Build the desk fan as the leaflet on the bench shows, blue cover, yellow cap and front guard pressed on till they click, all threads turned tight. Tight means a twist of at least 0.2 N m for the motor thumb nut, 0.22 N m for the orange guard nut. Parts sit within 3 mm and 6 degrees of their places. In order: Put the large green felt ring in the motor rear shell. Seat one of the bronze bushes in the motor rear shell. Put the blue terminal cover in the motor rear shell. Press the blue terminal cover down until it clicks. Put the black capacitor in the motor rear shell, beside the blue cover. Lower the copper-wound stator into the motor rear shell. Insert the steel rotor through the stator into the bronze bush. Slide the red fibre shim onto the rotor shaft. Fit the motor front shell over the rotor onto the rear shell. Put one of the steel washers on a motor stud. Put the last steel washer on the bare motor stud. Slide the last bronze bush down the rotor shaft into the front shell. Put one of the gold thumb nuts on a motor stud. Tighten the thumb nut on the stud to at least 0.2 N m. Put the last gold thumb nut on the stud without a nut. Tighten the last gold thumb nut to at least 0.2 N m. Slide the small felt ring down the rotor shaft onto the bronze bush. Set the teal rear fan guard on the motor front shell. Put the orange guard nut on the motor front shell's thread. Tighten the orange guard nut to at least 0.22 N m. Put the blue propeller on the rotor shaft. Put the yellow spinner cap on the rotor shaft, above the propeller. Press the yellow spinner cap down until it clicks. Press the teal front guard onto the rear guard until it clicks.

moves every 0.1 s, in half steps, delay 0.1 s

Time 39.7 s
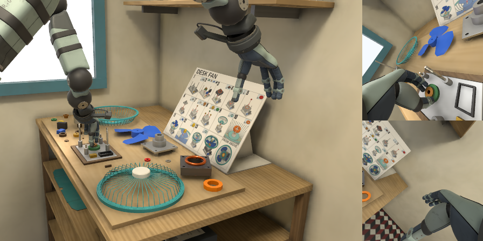C517 R539538424499600500586501551081t513490603i518589604m503590605r489590602e452477397 L430604520500600500502500400023t512478605i520441606m506443605r491467556e408494498

Lm500503500
L498488500500504500500m500503499
L498470502500508500500
L496462511500516498500t500504500i500497500m500497500
L493466526500528498500t500505500i500495500m500495500
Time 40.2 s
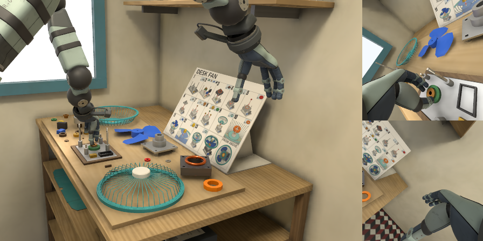C517 R539538424499600500586501551081t513490603i518589604m503590605r489590602e452477397 L430601521500600500499500400020t513477604i520444606m505444605r491467556e406492498

L489476539500536500500
L489484547500538500500
L489488549500538500500
L489488549500538500500
L489490547500538500500
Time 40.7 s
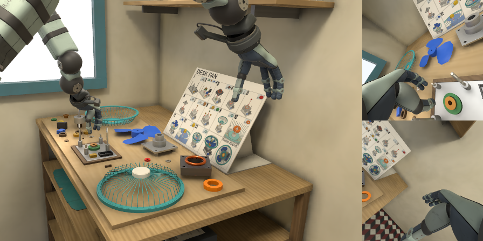C517 R539538424499600500586501551081t513490603i518589604m503590605r489590602e452477397 L428595531500600499469499405030t512482604i520439606m505439605r491467556e389487507

L487490546500538500500
L483490546500538500500e411516536
L480488545500538500500
L476488542502538500500
L471490538502538500500
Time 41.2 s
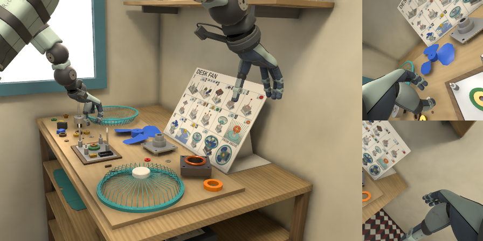C517 R539538424499600500586501551081t513490603i518589604m503590605r489590602e452477397 L424593544500600499439499421030t512482604i520439606m505439605r491467556e366489516

L466490533500538500500
L461488530500540500500
L458490525500540500500
L455490521500538500500e471502496
L455490517502538500500e488492492
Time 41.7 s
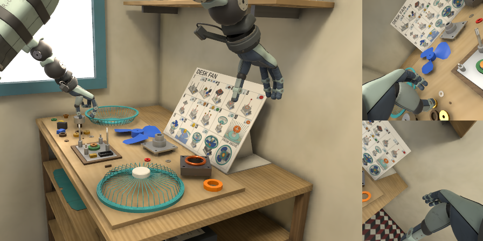C517 R539538424499600500586501551081t513490603i518589604m503590605r489590602e452477397 L415590553500600499415500447030t512482604i520439606m505439605r491467556e349492518

L454490515502538500500e499492494
L452490514500538500500e504496497
L452492516500536500500e506500501
L450494516500536500500e509506506
L450500514500536500500e511514512
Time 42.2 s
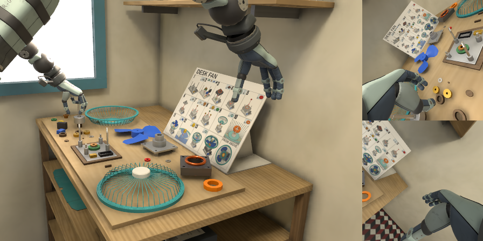C517 R539539424499600500586501551081t513490603i518589604m503590605r489590602e452477397 L403588558500600500402500479030t512482604i520439606m505439605r491467556e347491516

L454508513500538500500e507524517
L458518513500538500500
L465528509500538500500
L473538506500536500500
L482542504500532500500
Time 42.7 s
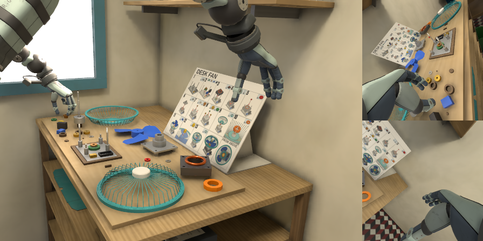C517 R539538424499600500586501551081t513490603i518589604m503590605r489590602e452477397 L391592562500600500401500514030t512482604i520439606m505439605r491467556e348497520

L492544500500526500500
L498534498500516500500
hold
L499500496
hold
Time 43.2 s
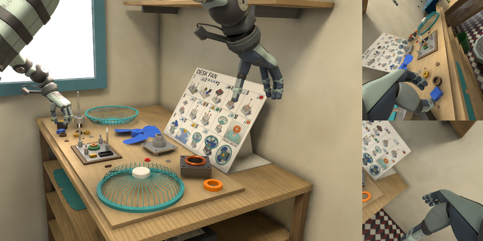C517 R539539425499600500586501551081t513490603i518589604m503590605r489590602e452477397 L389601563500600499406500533030t512482604i520439606m505439605r491467556e349507525

hold
hold
hold
L502496498500502500500
hold
hold
